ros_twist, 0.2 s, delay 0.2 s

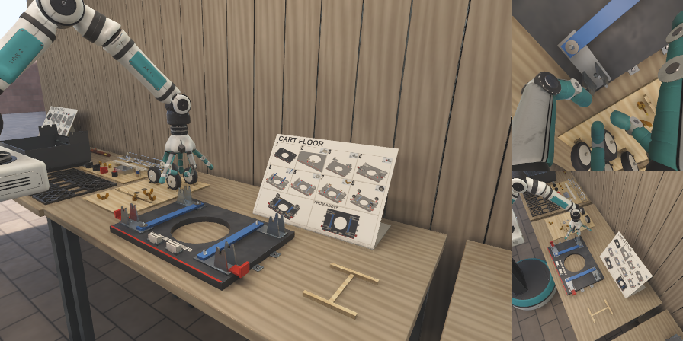R 579 -132 123, 0 0 -100, 2 100 0, 33, tips 0 -25 133, 112 -36 130, 14 20 133, -14 20 133, -110 -36 131. Base. Camera -150 -1007 464, 77 57 -28, 60 -80 1

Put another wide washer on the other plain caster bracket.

twist: {linear: {x: 0.009, y: 0.275, z: 0.002}, angular: {x: -0.01, y: 0.04, z: -0.09}}
gripper: {position: 0.034}
thumb: {thumb_x: 0.000, thumb_y: 0.000, thumb_z: 0.000}
index: {index_x: 0.000, index_y: 0.000, index_z: 0.000}
middle: {middle_x: 0.000, middle_y: 0.000, middle_z: 0.000}
ring: {ring_x: 0.000, ring_y: 0.000, ring_z: 0.000}
little: {little_x: 0.000, little_y: 0.000, little_z: 0.000}
cmd_vel: {linear: {x: 0.000, y: 0.000}, angular: {z: 0.00}}
